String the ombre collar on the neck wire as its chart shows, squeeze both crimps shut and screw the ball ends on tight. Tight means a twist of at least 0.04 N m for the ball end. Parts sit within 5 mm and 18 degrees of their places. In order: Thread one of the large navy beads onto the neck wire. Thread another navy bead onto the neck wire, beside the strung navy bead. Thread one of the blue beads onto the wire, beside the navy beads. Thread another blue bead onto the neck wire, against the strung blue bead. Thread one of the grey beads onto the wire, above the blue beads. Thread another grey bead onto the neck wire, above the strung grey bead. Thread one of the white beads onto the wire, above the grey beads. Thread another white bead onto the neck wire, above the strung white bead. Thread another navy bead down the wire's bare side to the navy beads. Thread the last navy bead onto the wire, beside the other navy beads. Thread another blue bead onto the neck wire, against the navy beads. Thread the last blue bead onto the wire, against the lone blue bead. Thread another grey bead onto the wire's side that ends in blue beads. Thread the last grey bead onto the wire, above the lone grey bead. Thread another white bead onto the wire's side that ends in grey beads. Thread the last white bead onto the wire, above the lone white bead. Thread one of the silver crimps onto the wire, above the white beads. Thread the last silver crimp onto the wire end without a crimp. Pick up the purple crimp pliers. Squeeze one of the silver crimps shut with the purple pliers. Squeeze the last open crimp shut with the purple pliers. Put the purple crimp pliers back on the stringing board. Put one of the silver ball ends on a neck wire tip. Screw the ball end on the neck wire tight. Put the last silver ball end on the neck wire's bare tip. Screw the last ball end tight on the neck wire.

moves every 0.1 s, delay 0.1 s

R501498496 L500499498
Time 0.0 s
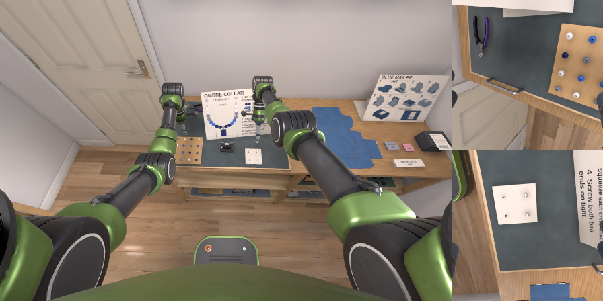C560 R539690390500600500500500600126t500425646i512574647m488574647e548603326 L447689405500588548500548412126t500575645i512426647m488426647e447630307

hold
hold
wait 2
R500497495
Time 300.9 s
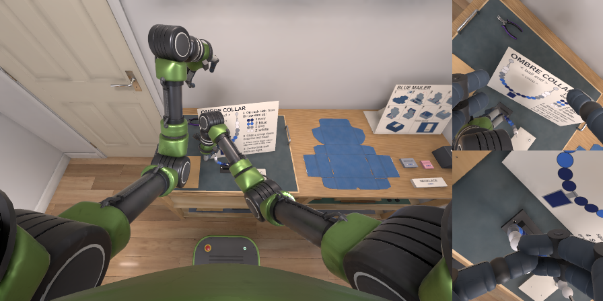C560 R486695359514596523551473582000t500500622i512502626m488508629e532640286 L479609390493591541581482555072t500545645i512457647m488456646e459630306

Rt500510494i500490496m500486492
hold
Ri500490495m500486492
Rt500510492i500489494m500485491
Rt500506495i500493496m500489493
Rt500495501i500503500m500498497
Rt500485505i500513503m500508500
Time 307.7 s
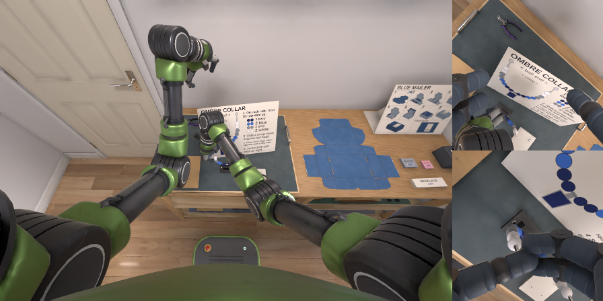C560 R486695359514596523552473581000t500497624i512507628m488509629e532640286 L479609390493591541581482555072t500545645i512457647m488456646e459630306

Rt500491503i500504501m500503501
Rt500498501
hold
Rt500502499
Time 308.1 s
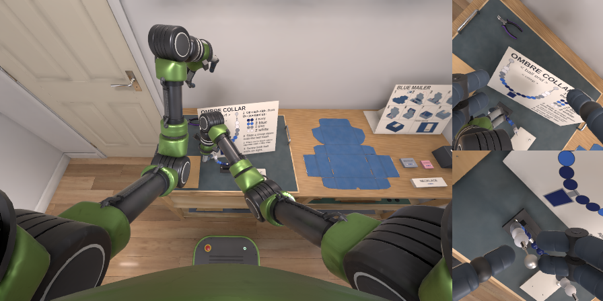C560 R486696359514596523552473581017t500481630i512515630m488516631e532640286 L479609390493591541581482555072t500545645i512457647m488456646e459630306

hold
hold
hold
R501499499t500504500i500496500m500496500
Rt500505500i500495500m500495500
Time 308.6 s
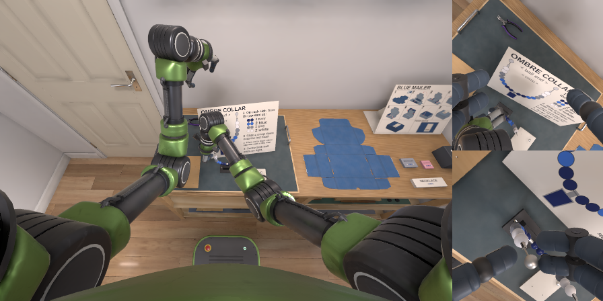C560 R486696359514596523552473581015t500483629i512515630m488516631e532640286 L479609390493591541581482555072t500545645i512457647m488456646e459630306

Rt500505500m500495500
Rt500505500i500495500m500499500
Rt500505500i500495500m500501500
Rt500499500i500495500
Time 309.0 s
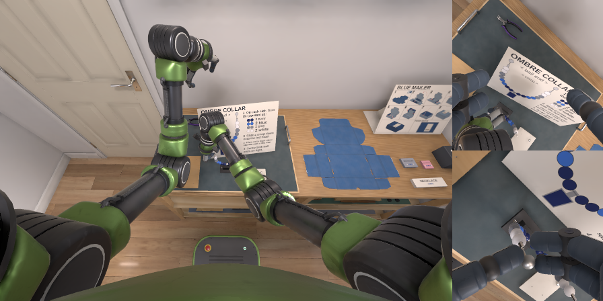C560 R486695359514596523552473581005t500489630i512509630m488513631e532640286 L479609390493591541581482555072t500545645i512457647m488456646e459630306

Rt500498500i500495500
Rt500507495i500496497m500493496
Rt500516489i500492494m500487493
Rt500520485i500489491m500483490
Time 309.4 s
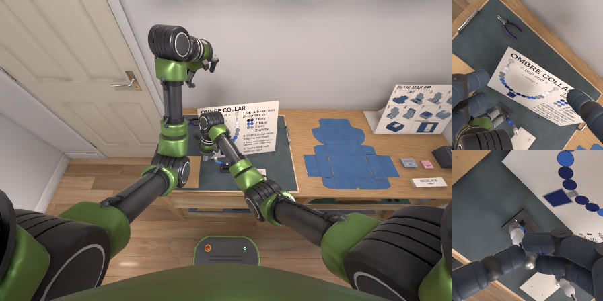C560 R486695359514596523552473581000t500491628i512504629m488512630e532640286 L479609390493591541581482555072t500545645i512457647m488456646e459630306

Rt500515488
Rt500509494i500492496m500487493
Rt500509495i500491496m500488494
hold
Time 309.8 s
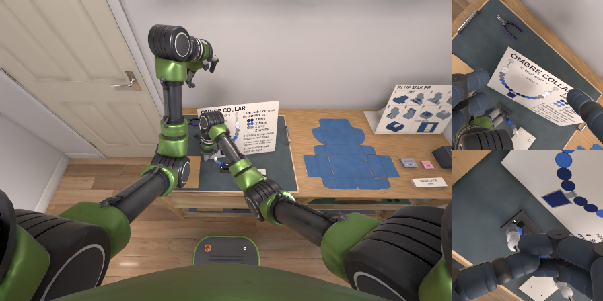C560 R486695359514596523552473581000t500500622i512502626m488506628e532640286 L479609390493591541581482555072t500545645i512457647m488456646e459630306

Rt500510494i500489495m500488493
Rt500510493m500487492
hold
Rt500504497i500494497m500492495
Rt500492503i500506501m500502500
Rt500483506i500513503m500509502
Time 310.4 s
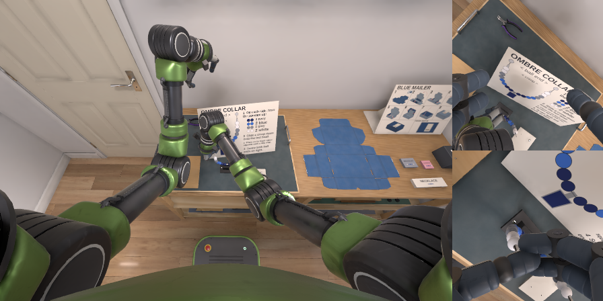C560 R486695359514596523552473581000t500501624i512502628m488506629e532640286 L479609390493591541581482555072t500545645i512457647m488456646e459630306

Rt500483506i500513503m500510502
Rt500483506
Rt500490503
Rt500498501
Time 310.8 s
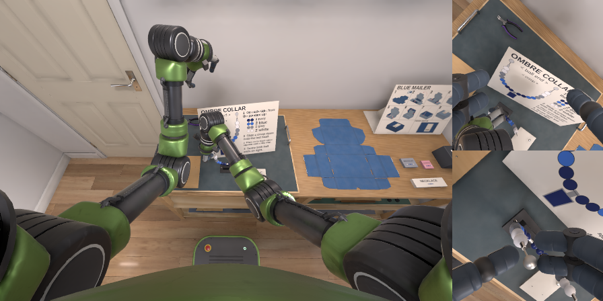C560 R486695359514596522552473581015t500483630i512515631m488515631e532640286 L479609390493591541581482555072t500545645i512457647m488456646e459630306

Rt500501500
Rt500502499
hold
hold
hold
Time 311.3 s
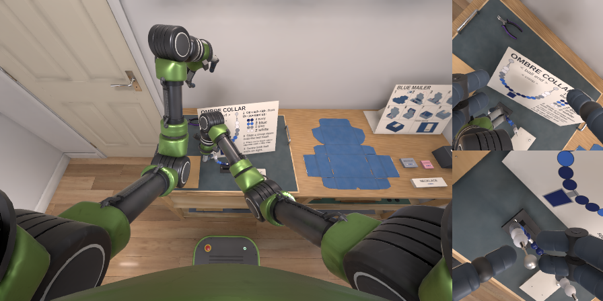C560 R486695359514596523552473581016t500482629i512515631m488516631e532640286 L479609390493591541581482555072t500545645i512457647m488456646e459630306

Rt500504500i500496500m500495500
Rt500505500i500495500
Rt500505500i500495500m500495500
Rt500505500i500495500m500499500
Rt500505500i500495500
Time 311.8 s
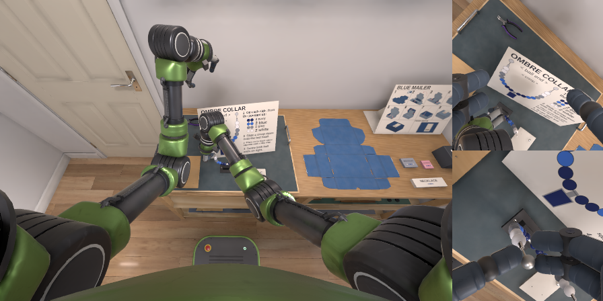C560 R486695359514596523552473581007t500487629i512511631m488512631e532640286 L479609390493591541581482555072t500545645i512457647m488456646e459630306

R500499498t500499500i500495500
Rt500503498i500498499m500496498
Rt500511492i500493495m500489494
Rt500518486i500489491m500484490
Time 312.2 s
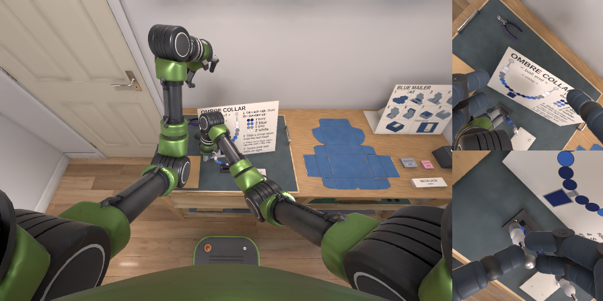C560 R486695359514596523552473581002t500490629i512506630m488512631e532640286 L479609390493591541581482555072t500545645i512457647m488456646e459630306

Rt500517486i500488491m500483489
Rt500513491i500492495m500484491
Rt500508496i500492496
Rt500508495i500491496m500488493
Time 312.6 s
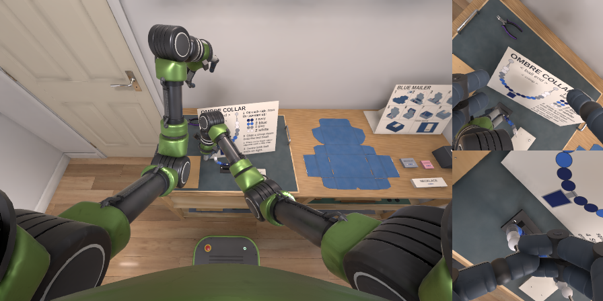C560 R486695359514596523552473581000t500500622i512502626m488506628e532640286 L479609390493591541581482555072t500545645i512457647m488456646e459630306

Rt500509494i500490495m500487492
Ri500489495
Rt500510494m500487492
Rt500509494
Rt500503497i500495497m500492495
Rt500492503i500506501m500502499
Rt500483506i500514503m500509501
